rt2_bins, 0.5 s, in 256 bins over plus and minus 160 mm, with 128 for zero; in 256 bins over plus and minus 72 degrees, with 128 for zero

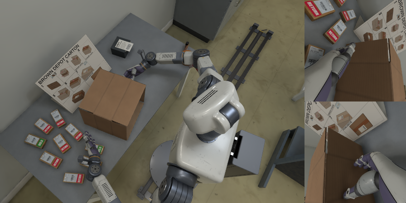R 540 -268 118, -4 100 -5, 85 0 -53, 74, tips 15 6 127, 21 92 127, 4 98 125, -12 101 121, -28 100 105. L 535 101 123, -1 -100 -5, -84 -2 54, 28, tips 55 -104 74, 26 -141 101, 4 -154 102, -17 -145 97, -40 -123 85. Base. Camera 174 244 1227, 13 -37 -92, -92 -40 3

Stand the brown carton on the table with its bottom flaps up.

0 128 128 127 130 131 125 0 127 104 125 128 139 126 128 132 128 128 128 128 128 128 128 129 127 129 125 130 131 181 128 128 128 128 128 128 128 128 128 128 128 128 128 128 128 128 128 128
